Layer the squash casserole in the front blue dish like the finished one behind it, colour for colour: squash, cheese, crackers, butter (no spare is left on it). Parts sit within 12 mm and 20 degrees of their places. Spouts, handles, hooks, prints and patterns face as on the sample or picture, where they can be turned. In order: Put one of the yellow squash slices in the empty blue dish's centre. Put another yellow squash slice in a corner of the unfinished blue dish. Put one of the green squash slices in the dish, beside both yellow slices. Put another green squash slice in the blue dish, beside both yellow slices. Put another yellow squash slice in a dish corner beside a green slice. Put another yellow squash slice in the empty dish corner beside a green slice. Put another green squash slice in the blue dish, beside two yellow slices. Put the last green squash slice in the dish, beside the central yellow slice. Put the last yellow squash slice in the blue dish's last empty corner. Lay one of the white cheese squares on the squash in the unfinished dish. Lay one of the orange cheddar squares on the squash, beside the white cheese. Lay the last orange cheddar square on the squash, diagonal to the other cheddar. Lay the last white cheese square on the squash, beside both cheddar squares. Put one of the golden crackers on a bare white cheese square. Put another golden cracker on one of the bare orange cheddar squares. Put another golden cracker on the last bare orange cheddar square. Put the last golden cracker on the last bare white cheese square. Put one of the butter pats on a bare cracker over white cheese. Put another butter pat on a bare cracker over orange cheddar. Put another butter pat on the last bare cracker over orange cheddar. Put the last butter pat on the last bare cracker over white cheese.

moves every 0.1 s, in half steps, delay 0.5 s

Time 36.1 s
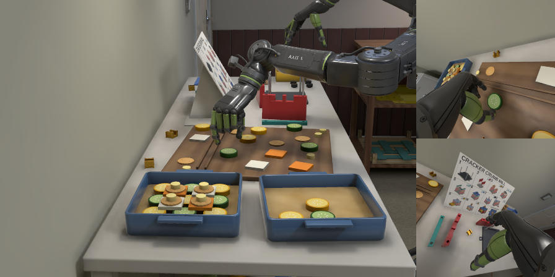C518 R573561679501600500411501545096t515488623i521606624m504606625r487607622l472604602e630515738 L509603575500600500580500560033t515486624i515420626m506457574r490460566l478461560e590558543

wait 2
L502512501
L502524501
L502534501
L503536500t500495500i500505499
L503528500
L502518501i500505500
L502508501t500499500i500501500
Lt500495500i501505500m500500499r500500499l501500499
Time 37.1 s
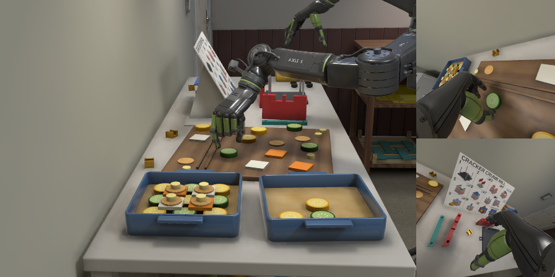C518 R573561679500600500411501545096t515488623i521606624m504606625r487607622l472604602e630515738 L509607575500600500580500560033t515486624i515420626m506457574r490460566l478461560e590558543

Lt500494499i501506499m500500497r500500497l501500497
Lt500493499i501507499
Lt500493499m500500497r500500497l501500497
Lm500500497r500500497l500500498
L502498501m500500497l500500498
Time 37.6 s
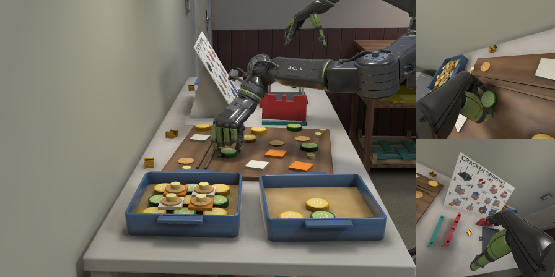C518 R574561679500600500411501545096t515488623i521606624m504606625r487607622l472604602e630515738 L509612575500600500580500560027t515483624i515424625m506457574r490460566l478461560e591560543

L502486501m500500497r500500497l500500498
L503470500
L507450485t501493499m500500497r500499498l500499498
L513438467499498502500
L524448437499494502500
L532470411500492500500m500499499r499499499l500499499
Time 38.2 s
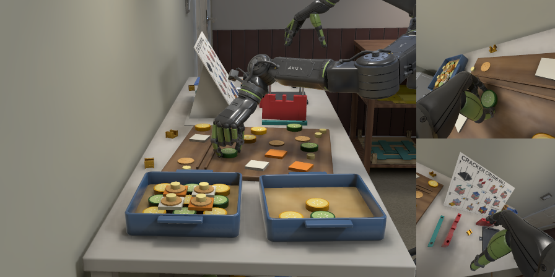C518 R573561679500600500411501545096t515488623i521606624m504606625r487607622l472604602e630515738 L509612575501600500580500560026t515482624i515425625m506457568r491460561l479461555e591560543

L536488396501492498500
L538496395500492500500e560438466
L536500396500490500500
L538500395500490500500
L538500395500492500500
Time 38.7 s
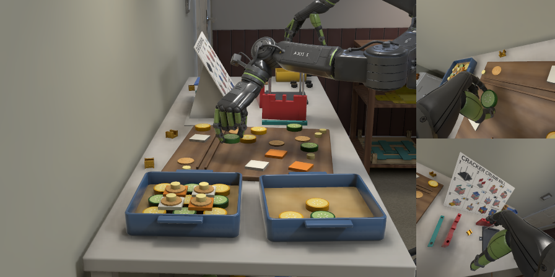C518 R573561679501600500411501545096t515488623i521606624m504606625r487607622l472604602e630515738 L513599565500600500578501562025t516481624i515425625m506456565r491459558l479460553e598550536

L536500396500492500500
L536500396500490500500
L536500396499490502500
L536502396499492502500
L534504399500492500500
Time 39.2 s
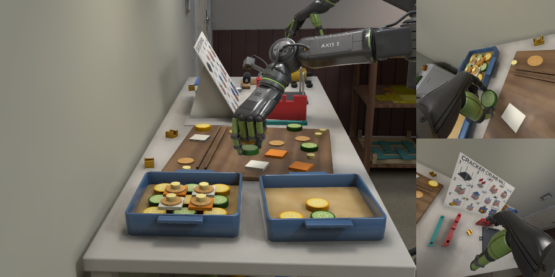C518 R574561679501600500411501545096t515488623i521606624m504606625r487607622l472604602e630515738 L522598538500600500574500568026t516481624i515425625m506456564r490458558l478459552e612537530

L531518410500494500500
L526532429
L515546461497498500500
L506550489
L502540501
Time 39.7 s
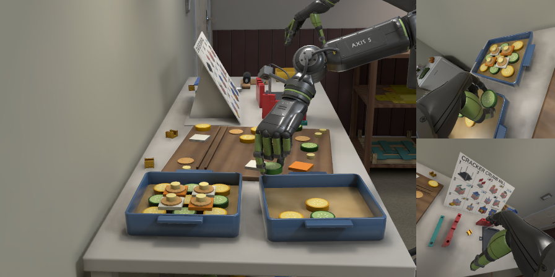C518 R574561679500600500411501545096t515488623i521606624m504606625r487607622l472604602e630515738 L533599506500600500567500574026t516481624i515425625m506456564r490458558l478459552e623528528

L500526503500500500500
L502512501
hold
L502502501
hold
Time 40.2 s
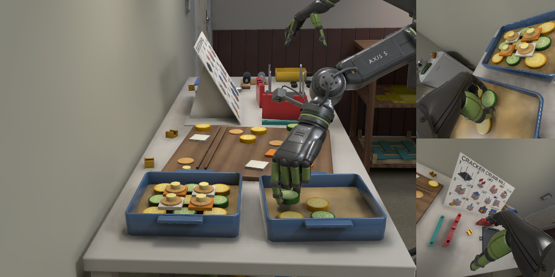C518 R574561679500600500411501545096t515488623i521606624m504606625r487607622l472604602e630515738 L537609493500600500565500576026t516481624i515425625m506456564r490458558l478459552e621530528

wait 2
Lt501497500i500503500
L502500501t500501500i500501500
L502498501t500502500i500498500
L502494501t500503500i500496500
L502484501i500497500
L502470504t500503500m500500502r500500502l500501501
L499450517i500499500m500501505r500500503l500501504
L497442539m500501507r500500504l500501503
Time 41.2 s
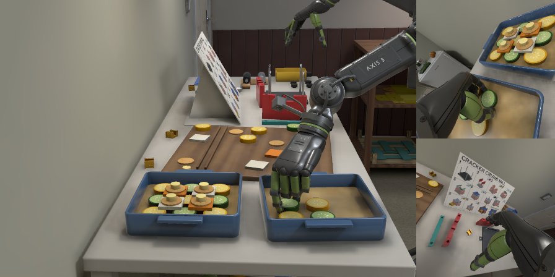C518 R574561679500600500411501545096t515488623i521606624m504606625r487607622l472604602e630515738 L537611493500600500565500576028t516483624i515424625m506456564r490458558l478459552e621531528

L492456571500502500500m500500506r500500504e516488500
L490478599500504500500m500500505l500500502
L489494611500506500500r500500502
L489500611501508498500r500500502
L488502615501508498500l501500502
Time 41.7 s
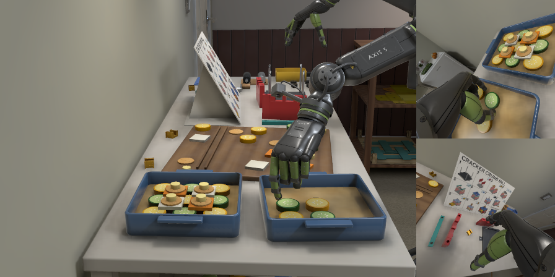C518 R574561679500600500411501545096t515488623i521606624m504606625r487607622l472604602e630515738 L536601497500600500565500576032t515486624i515421625m506457569r490459561l478460555e624527528

L489502614500510500500
L489502611500510500500r500501501
L489502611501510498500l500500501
L489502614501510498500r500501501
L489500614502510501500
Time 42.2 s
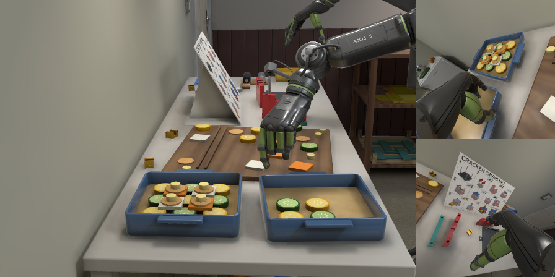C518 R574561679500600500411501545096t515488623i521606624m504606625r487607622l472604602e630515738 L533598523500600500569500572033t515486624i515421625m506457574r490459564l478460557e623527528

L489500611502510501500l501501501
L487502612500510500500
L489502614500510500500
L490502612500510500500
L488504608500510500500
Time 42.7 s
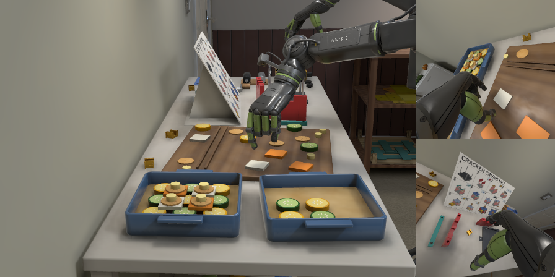C518 R574561679500600500411501545096t515488623i521606624m504606625r487607622l472604602e630515738 L529598557500600500576500565033t515486624i515421625m506457574r490460566l478460559e611537530

L490508602500510500500
L493514586500508500500e449544554
L493518566500506500500
L498520542
L501522521
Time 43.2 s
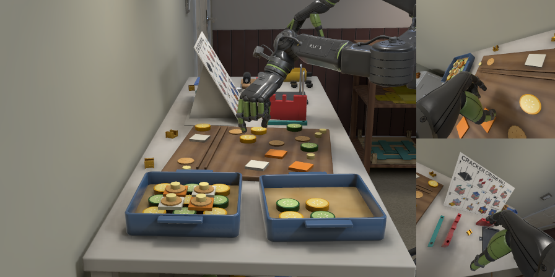C518 R574561679500600500411501545096t515488623i521606624m504606625r487607622l472604602e630515738 L526598585500600500581500558033t515486624i515421625m506457574r490460566l479461560e596552538

L502514507
hold
hold
L500512503
L501526506
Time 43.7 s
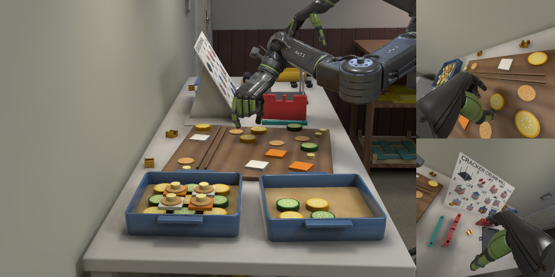C518 R573561679500600500411501545096t515488623i521606624m504606625r487607622l472604602e630515738 L523602603500600500584500554033t515486624i515421625m506457574r490460566l479461560e584564551

L502536504
L502540501t500495500i500505500
L502532501
L503520502i500505500
L502510501t500499500i500501500
